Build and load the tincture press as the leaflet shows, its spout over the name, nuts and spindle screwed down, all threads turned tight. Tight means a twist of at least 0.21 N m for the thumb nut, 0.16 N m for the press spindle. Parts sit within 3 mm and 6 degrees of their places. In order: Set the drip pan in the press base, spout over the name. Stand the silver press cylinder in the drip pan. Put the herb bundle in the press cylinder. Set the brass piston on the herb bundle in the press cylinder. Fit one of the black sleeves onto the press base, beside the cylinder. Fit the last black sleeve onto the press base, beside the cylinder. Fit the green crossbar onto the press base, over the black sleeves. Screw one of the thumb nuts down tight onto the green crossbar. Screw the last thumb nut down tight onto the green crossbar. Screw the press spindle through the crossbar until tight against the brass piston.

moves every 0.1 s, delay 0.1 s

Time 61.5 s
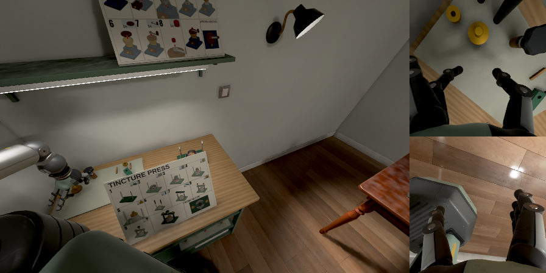C541 R587780204514599505569494428126t500425645i523574647m500574647r477574647e574634183 L341664337480598509540500592056t500538645i523397629m500464646r477399631e363561265 E520541

L477495510501501502500
L486495509501501502500
L492496506501501502500
L497497503
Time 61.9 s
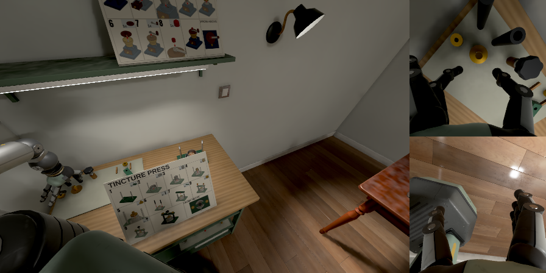C541 R587780204514599505569494428126t500425645i523574647m500574647r477574647e574634183 L329662341477597510541500591056t500538645i523397629m500464646r477399631e364560270 E520541

hold
hold
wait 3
L502499500
hold
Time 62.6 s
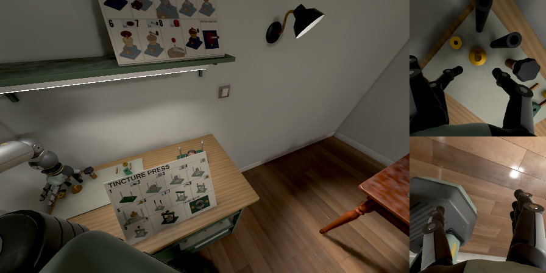C541 R587780204514599505569494428126t500425645i523574647m500574647r477574647e574634183 L328662342477597511541500591056t500538645i523397629m500464646r477399631e364560271 E520541

hold
L501499499
hold
Lt500498500m500502500r500498498
L499501500t500494500m500505500
L497504501t500491500m500508500
L494509502t500489500m500511500
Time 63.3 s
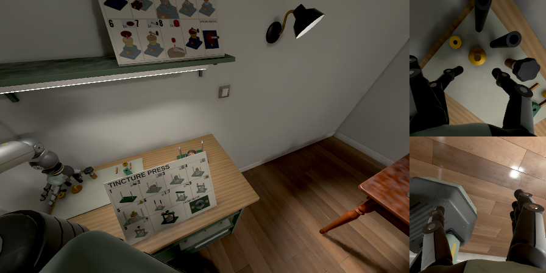C541 R587780204514599505569494428126t500425645i523574647m500574647r477574647e574634183 L329662342477597511541500591055t500537645i523397629m500465646r477400631e364559271 E520541

L491513502t500498500m500503500
L491515502t500494498i500504503m500508498r500500499
L493515502t500497500i500499500m500502500r500497497
L496511502t500499500i500499499m500500501r500497497
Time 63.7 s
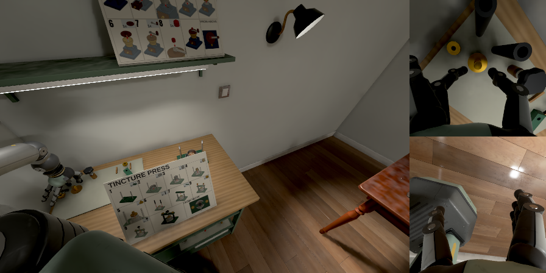C541 R587780204514599505569494428126t500425645i523574647m500574647r477574647e574634183 L325668343477597510541500591037t500529645i523399630m500474646r477401632e365559277 E520541

L499507500t500496500i500499500m500504500r500497497
L501503499t500499500i500499499m500501500r500496496
L501500499t500499500m500502500
Lt500495499i500502502m500506499r500497497
